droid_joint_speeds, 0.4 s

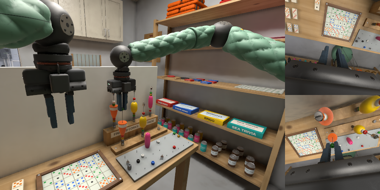R joints 119 9 -110 95 118 -74 74, 703 176 204, 0 0 -100, 5 -100 0, 12. L joints -45 105 62 125 108 -96 52, 568 410 256, 0 0 -100, 5 -100 0, 24. Torso joints 539. Camera 215 438 401, 77 -58 -25, -60 -80 3

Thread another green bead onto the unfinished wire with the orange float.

[-0.08, -0.01, -0.05, 0.04, -0.09, 0.08, 0.04, 1.00, 0.00, 0.00, 0.00, 0.00, 0.00, 0.00, 0.00, 0.78, 0.001]
